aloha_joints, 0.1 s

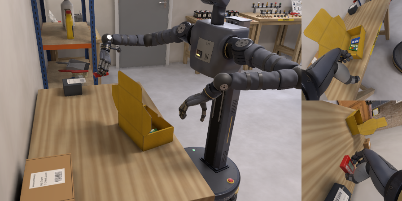R joints 31 66 -22 83 105 -69 -99, 557 -429 150, 50 -3 -86, 5 100 0, 41, tips 16 18 124, 21 75 125, 4 74 125, -13 69 122, -28 90 109. L joints 62 87 -69 121 101 -51 -27, 420 303 167, 0 0 -100, -58 82 0, 64, tips 15 -7 124, 21 -86 125, 4 -86 125, -13 -87 121, -27 -89 109. Torso joints 681. Base. Camera 1164 1114 778, -48 -76 -45, -85 52 4
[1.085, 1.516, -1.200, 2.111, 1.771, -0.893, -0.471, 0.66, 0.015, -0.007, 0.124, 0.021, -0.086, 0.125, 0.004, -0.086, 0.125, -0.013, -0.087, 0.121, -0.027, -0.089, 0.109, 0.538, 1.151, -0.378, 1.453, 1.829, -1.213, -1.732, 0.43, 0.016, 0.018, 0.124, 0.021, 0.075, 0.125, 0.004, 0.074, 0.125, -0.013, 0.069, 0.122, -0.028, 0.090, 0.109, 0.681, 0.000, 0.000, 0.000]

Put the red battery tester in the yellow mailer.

[1.085, 1.517, -1.200, 2.111, 1.771, -0.892, -0.472, 0.66, 0.015, -0.007, 0.124, 0.021, -0.087, 0.125, 0.004, -0.086, 0.125, -0.013, -0.087, 0.121, -0.028, -0.091, 0.109, 0.543, 1.131, -0.433, 1.607, 1.756, -1.126, -1.573, 0.28, 0.016, 0.030, 0.123, 0.020, 0.068, 0.124, 0.004, 0.069, 0.124, -0.013, 0.069, 0.122, -0.028, 0.091, 0.109, 0.681, 0.000, 0.000, 0.000]
